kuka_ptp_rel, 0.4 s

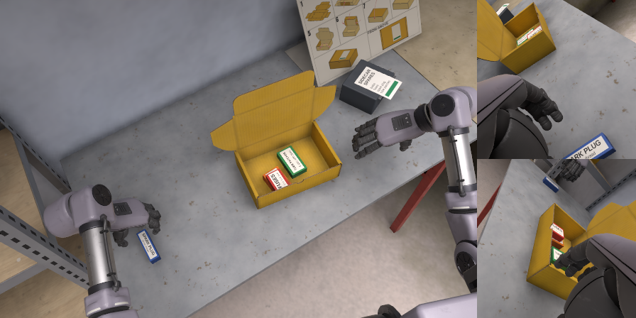R joints 20 -9 100 33 -103 -74, 513 -97 119, 17 8 -98, 8 99 9, 96, tips 15 -13 123, 26 106 124, 5 106 125, -16 106 122, -39 99 105. L joints 11 53 82 81 -88 -74, 426 530 103, -4 12 -99, -36 93 12, 60, tips 15 -9 125, 24 -84 125, 5 -84 125, -14 -85 121, -36 -85 110. Torso joints 519. Base. Camera 39 281 1028, 50 -2 -86, -18 -98 -8

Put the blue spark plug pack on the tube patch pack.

R: PTP_REL {A1 0.02, A2 -0.07, A3 -0.05, A4 -0.05, A5 0.03, A6 -0.02}
L: PTP_REL {A1 2.91, A2 -7.48, A3 -10.12, A4 -7.45, A5 1.41, A6 -8.10}
L: GRIP(50.2)
L: SET_thumb({thumb_x 0.2, thumb_y -4.1, thumb_z 0.0})
L: SET_index({index_x -0.1, index_y 4.3, index_z 0.0})
L: SET_middle({middle_x 0.0, middle_y 3.8, middle_z 0.0})
L: SET_ring({ring_x 0.2, ring_y 4.2, ring_z 0.0})
L: SET_little({little_x 0.5, little_y 2.2, little_z -0.9})
